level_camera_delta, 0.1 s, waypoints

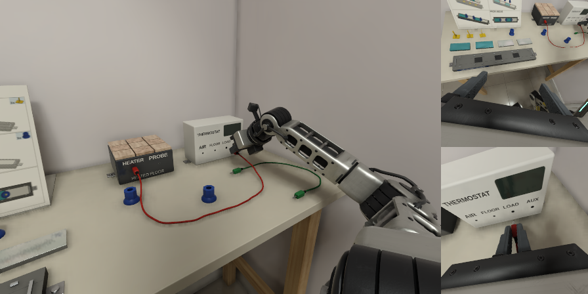R 50 244 653, -42 61 67, 84 0 54, 12. L -303 70 -98, -15 68 72, 98 3 18, 110. Base. Head -52 20. Camera 296, 0 34 94, 100 0 0

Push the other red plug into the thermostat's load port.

R492501518501499501488 L500501500 B500500500 E500500
